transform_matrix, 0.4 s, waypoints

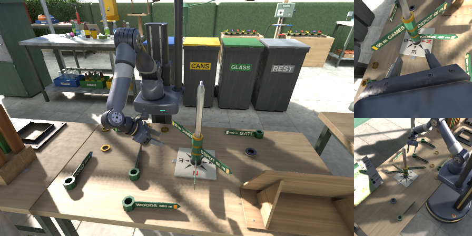R 518 141 199, -36 68 -64, 90 43 -5, 61. Base. Camera 1164 307 729, -84 -11 -54, -13 99 0
matrix: -0.239 0.904 -0.356 0.518 0.591 0.426 0.685 0.141 0.770 -0.047 -0.636 0.199; gripper: 0.061
base: 0.000 0.000 0.000

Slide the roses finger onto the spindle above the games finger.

matrix: -0.275 0.897 -0.347 0.579 0.587 0.442 0.679 0.022 0.762 -0.017 -0.647 0.128
